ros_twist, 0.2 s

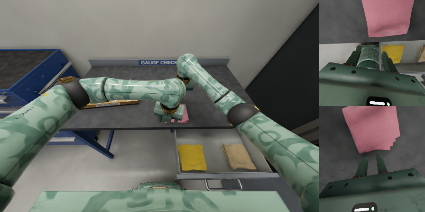R 572 -116 888, 0 0 -100, -1 100 0, 25. L 405 -41 903, 7 -2 -100, -25 -97 0, 58. Base. Head 0 52. Camera 151 0 1343, 62 0 -79, 0 -100 0

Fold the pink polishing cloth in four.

right_twist: {linear: {x: -0.027, y: 0.078, z: -0.003}, angular: {x: 0.00, y: 0.00, z: 0.00}}
right_gripper: {position: 0.025}
left_twist: {linear: {x: -0.045, y: 0.190, z: 0.002}, angular: {x: 0.02, y: 0.06, z: -0.52}}
left_gripper: {position: 0.064}
cmd_vel: {linear: {x: 0.000, y: 0.000}, angular: {z: 0.00}}
head: {pan: 0.00, tilt: 0.00}
